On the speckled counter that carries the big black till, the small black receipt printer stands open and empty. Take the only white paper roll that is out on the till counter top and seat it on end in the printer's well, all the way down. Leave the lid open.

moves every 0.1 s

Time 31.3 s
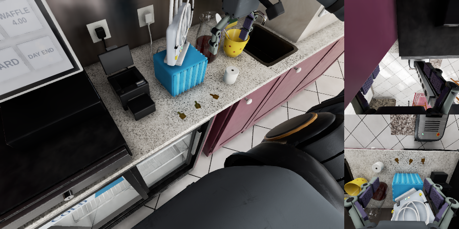C557 R543579364500600500418500443106e606547312 L387579256498600501583501556106e412502176

R509503492 L501501494
R510503493500501500500
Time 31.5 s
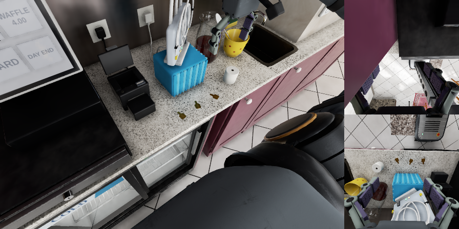C557 R543579364501600500418501443106e606545312 L387579256498600500583501556106e412502176

R511501498500506502500
R514500507501513505500
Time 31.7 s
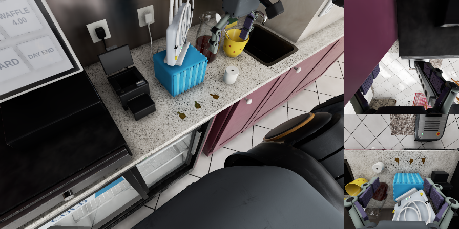C557 R543579365500600500416500445106e607541311 L387579256499600500583501556106e412502176

R516506519498523509500
R519503533499534514500
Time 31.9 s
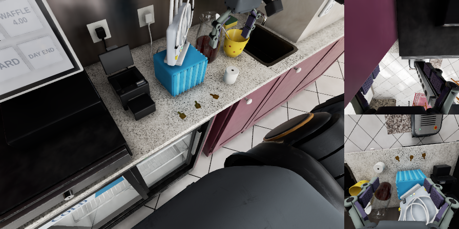C557 R544579369495600499410495456106e607541311 L387579256499600500583501556106e412502176

R531500543499545515500
R539504546497554517500
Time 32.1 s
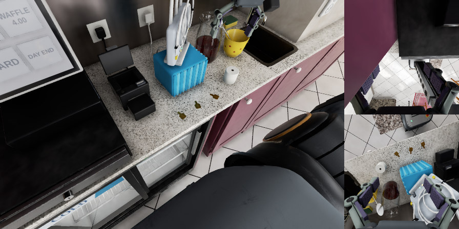C557 R548578378486599500403486480106e606540311 L387579256499600500583501556106e412502176

R549515545492560517500
R553534537485563519500
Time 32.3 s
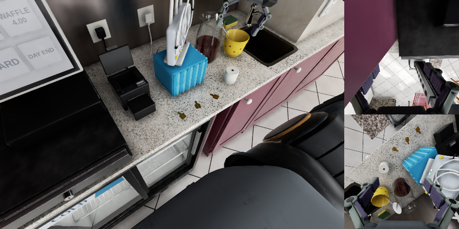C557 R552579384479598501402479504106e606543312 L387579256499600500583501556106e412502176

R563551529478566519500e494551511
R551567520474562518500
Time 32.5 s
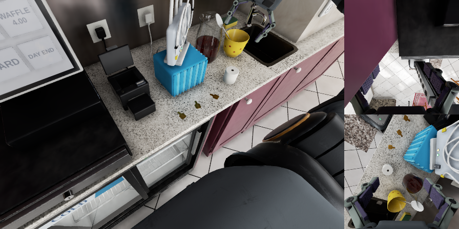C557 R563588394465594499418470549106e606548313 L387579256499600500583501556106e412502176

R537576510471557516500
R517580498469550513500
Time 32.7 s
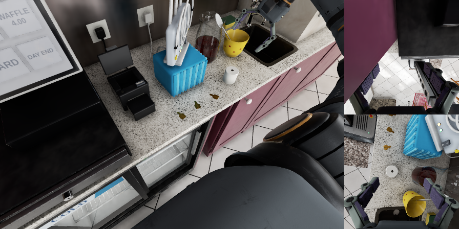C557 R569599397455589497441473576106e603558315 L387579256499600500583501556106e411502175

R504575491469542510500
R496564487472533508500
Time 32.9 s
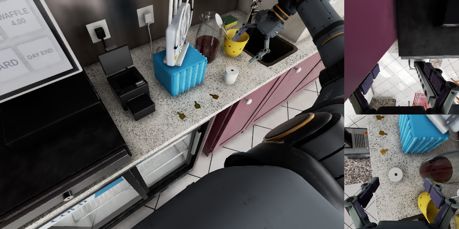C557 R569611397449586492461485591106e600567316 L387579256499600500583501556106e412502175

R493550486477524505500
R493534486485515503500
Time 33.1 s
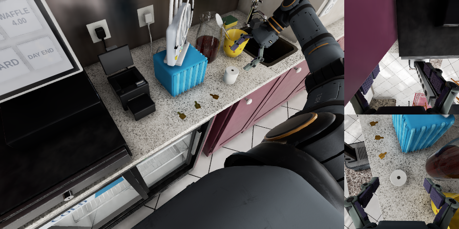C557 R568619396445583488473496596106e597573318 L387579256499600500583501556106e412502175

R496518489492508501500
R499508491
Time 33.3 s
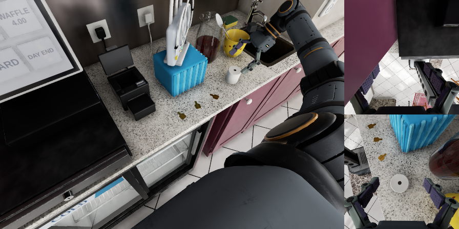C557 R568622395444582487477500597106e596576318 L387579256499600500583501556106e412502175

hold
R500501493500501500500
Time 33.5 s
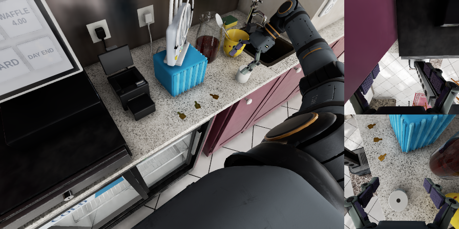C557 R568622395444582487478501598106e595576319 L387579256499600500583501556106e412502176

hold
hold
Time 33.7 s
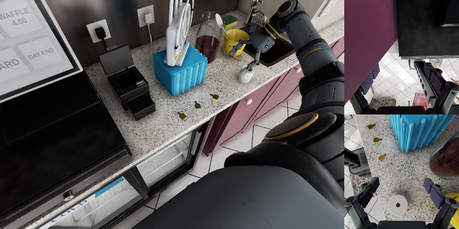C557 R568622395444582487478501598106e595576319 L387579256499600500583501556106e412502176

R511500494500502500500
R521500494500505500500
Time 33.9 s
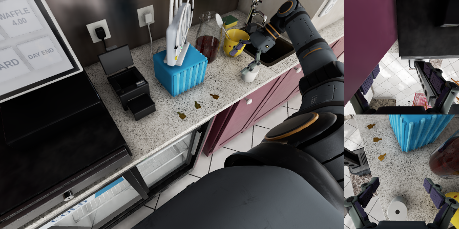C557 R569622395444582487479501598106e595576319 L387579256499600500583501556106e412502176

R532500495501507500500
R537500495501509500500
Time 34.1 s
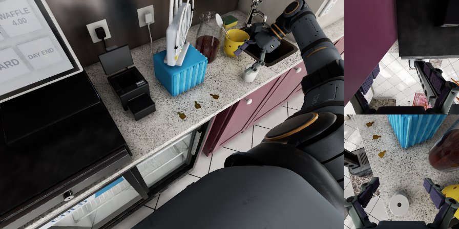C557 R574622396443582489483501599106e596575318 L387579256499600500583501556106e412502176

R536500495501509500500
R531500495501508500500
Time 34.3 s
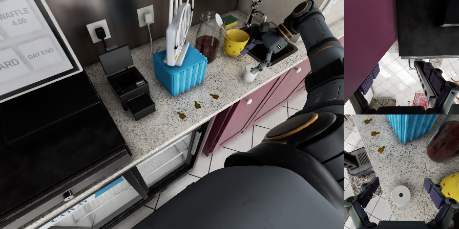C557 R580622397443582492488501599106e597573318 L387579256499600500583501556106e412502176

R520500494
hold
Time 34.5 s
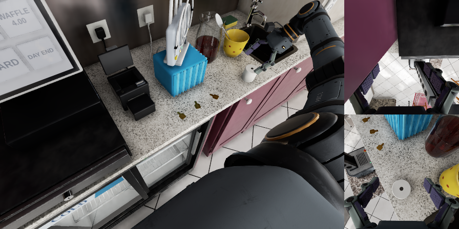C557 R583622397442581494491500600106e597572318 L387579256499600500583501556106e412502176

hold
hold
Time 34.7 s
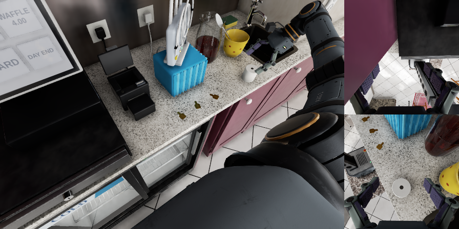C557 R584622397442582495491500600106e597572319 L387579256499600500583501556106e412502176

hold
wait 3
R498500490
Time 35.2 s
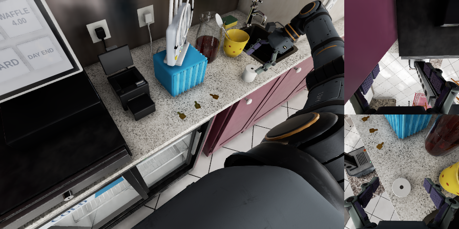C557 R584622397443582495491500600106e597572319 L387579256499600500583501556106e412502176

hold
hold
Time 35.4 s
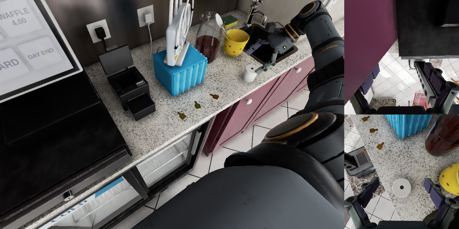C557 R584622397443582495491500600106e598572318 L387579256499600500583501556106e412502176

hold
hold
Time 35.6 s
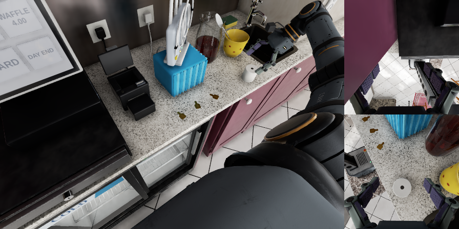C557 R584622396443582495491500600106e598572318 L387579256499600500583501556106e412502176

R507506494501501500474
R514512495501501500464
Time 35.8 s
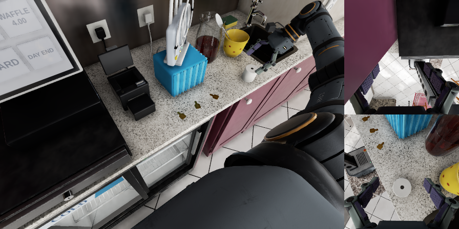C557 R585622397443582495491500600106e598572318 L387579256499600500583501556106e412502176

R516516496
R510515495
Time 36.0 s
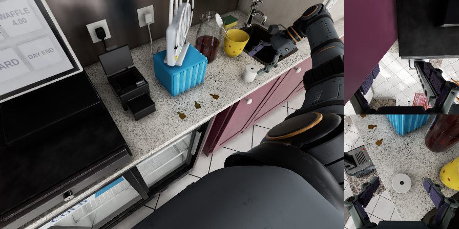C557 R588624397442582496492499600102e595572320 L387579256499600500583501556106e412502176

R503511494499500500500
hold
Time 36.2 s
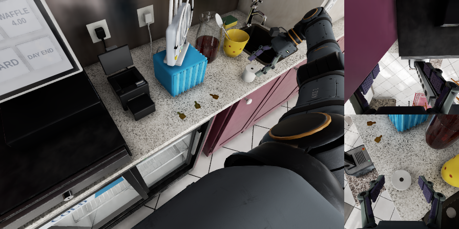C557 R589627398442581496492500600078e592572323 L387579256499600500583501556106e412502176

hold
R497500492500500499460
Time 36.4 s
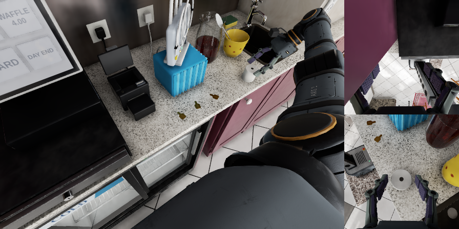C557 R589627398442581495492500600070e590572324 L387579256499600500583501556106e412502175

R498500492500500499460
R498500492500500499460
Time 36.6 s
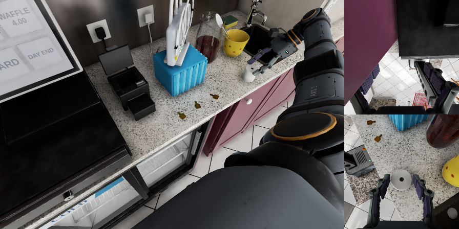C557 R589627398443582495492500600055e591572324 L387579256499600500583501556106e412502176

R498499492500500500460
R497499493501500500490
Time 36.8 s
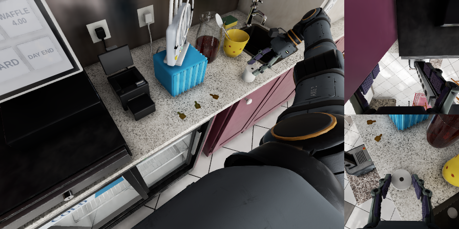C557 R590627398443582495492501600054e590572324 L387579256499600500583501556106e412502176

R497499493501500500490
R497499493501500500490
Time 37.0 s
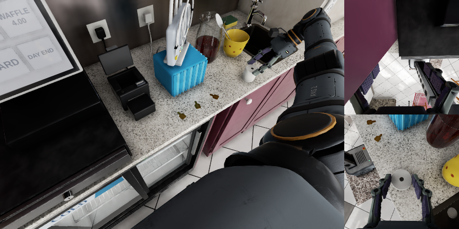C557 R590627398443582495492500600054e591572323 L387579256499600500583501556106e412502176

hold
hold
R497500492
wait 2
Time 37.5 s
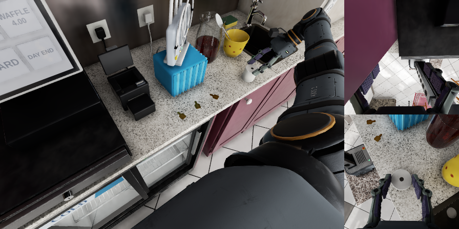C557 R589627398443582495492500600054e591572323 L387579256499600500583501556106e412502176

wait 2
R497492492500501500500
R495483490
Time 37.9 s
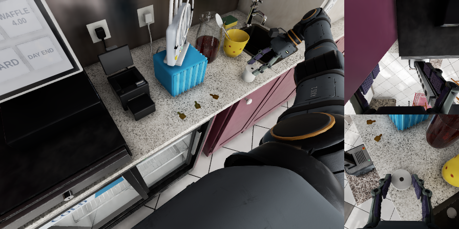C557 R589627398443582495492500600054e591572323 L387579256499600500583501556106e412502176

R489471487499500499500
R480463482497497497500
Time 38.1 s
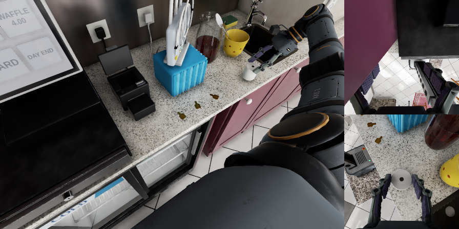C557 R589623397443582495492500600054e595572320 L387579256499600500583501556106e412502175

R467461475493494495500
R456464469489492493500
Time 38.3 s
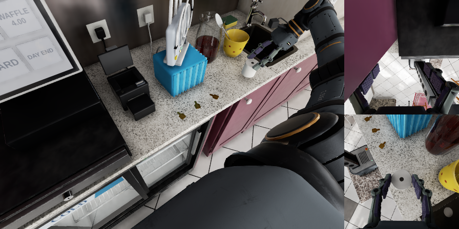C557 R584617396446584492490503599054e598570318 L387579256499600500583501556106e412502176

R448471464487492491500
R445477461487492490500
